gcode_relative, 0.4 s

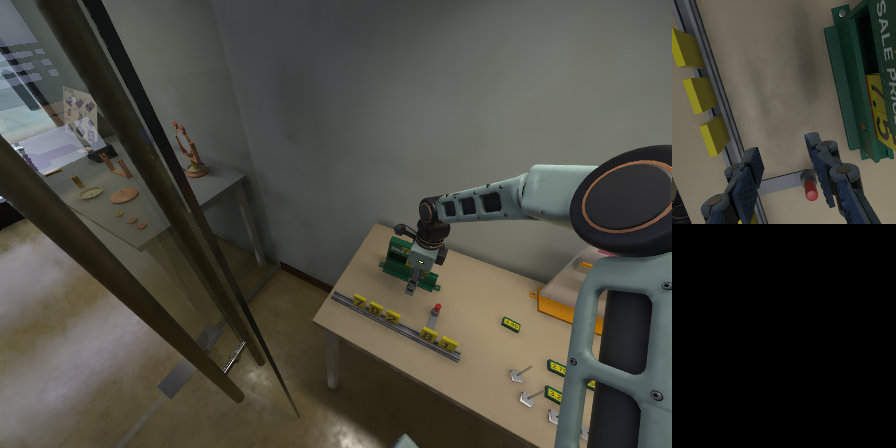R 438 342 929, 0 0 -100, 96 29 0, 45. Base. Camera -23 194 1575, 50 52 -69, 72 -70 0

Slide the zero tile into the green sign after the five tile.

G91 G1 X-77.1 Y28.6 Z-20.5
